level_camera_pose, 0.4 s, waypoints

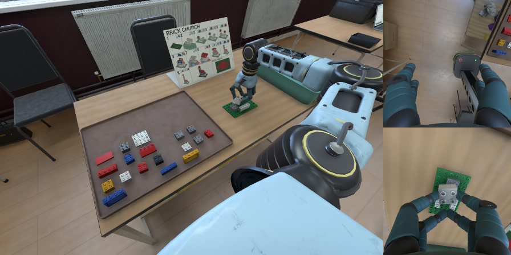R 234 470 581, 3 100 7, -75 -2 66, 24, tips 19 -19 130, 19 22 131, -19 5 125, -19 -5 125. L -483 241 -65, 0 100 0, 72 0 70, 112, tips 19 66 131, 19 -66 131, -19 -66 131, -19 66 131. Head -44 50. Camera 555, 0 77 64, 100 0 0
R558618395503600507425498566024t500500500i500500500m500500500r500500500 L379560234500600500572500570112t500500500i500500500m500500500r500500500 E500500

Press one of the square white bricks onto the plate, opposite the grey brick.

R576622408505600506445498584010t500531484i499454468m500472479r500528479
